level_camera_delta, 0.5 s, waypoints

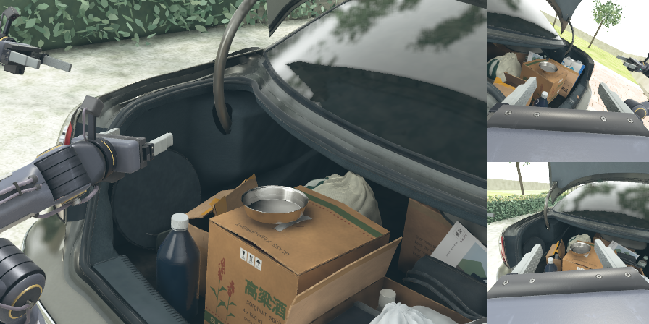R -141 543 1247, 40 10 91, 91 -13 -39, 93. L -402 595 1752, 90 8 -44, -39 -32 -86, 110. Camera 1177, 3 42 91, 100 -6 0

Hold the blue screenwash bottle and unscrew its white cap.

R510560597437493495473 L559624442514479506500
